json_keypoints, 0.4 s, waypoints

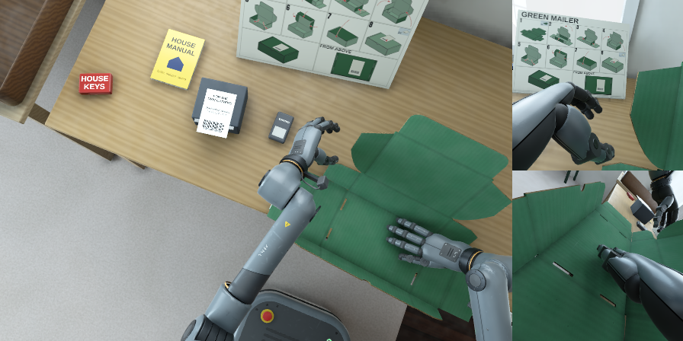R 509 -157 752, 2 -4 -100, 14 99 -4, 30, tips 58 103 74, 33 143 96, 6 155 98, -22 144 96. L 664 166 848, 34 -60 -72, -91 -41 -8, 55, tips 17 -11 124, 27 -83 125, 6 -83 125, -16 -83 121. Base. Camera 379 252 1888, 15 6 -99, 37 -93 0
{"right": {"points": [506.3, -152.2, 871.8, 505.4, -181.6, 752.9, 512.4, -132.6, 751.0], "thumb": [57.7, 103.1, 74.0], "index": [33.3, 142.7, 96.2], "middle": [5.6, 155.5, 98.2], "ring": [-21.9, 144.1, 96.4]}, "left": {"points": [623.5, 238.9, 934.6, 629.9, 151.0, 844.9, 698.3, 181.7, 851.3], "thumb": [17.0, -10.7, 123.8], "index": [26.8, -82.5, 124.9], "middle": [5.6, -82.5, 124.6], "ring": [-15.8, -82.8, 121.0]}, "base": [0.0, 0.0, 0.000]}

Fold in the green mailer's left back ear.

{"right": {"points": [507.2, -150.3, 854.1, 502.7, -183.6, 737.6, 507.6, -149.3, 732.9], "thumb": [58.2, 103.2, 73.9], "index": [33.4, 140.7, 98.5], "middle": [5.6, 122.3, 124.1], "ring": [-21.9, 143.9, 96.6]}, "left": {"points": [676.1, 235.6, 894.7, 680.1, 145.7, 806.8, 750.0, 173.8, 813.7], "thumb": [17.0, -10.6, 123.3], "index": [26.8, -83.2, 124.6], "middle": [5.6, -82.3, 124.6], "ring": [-16.1, -82.3, 121.0]}, "base": [-0.1, 0.0, -0.001]}
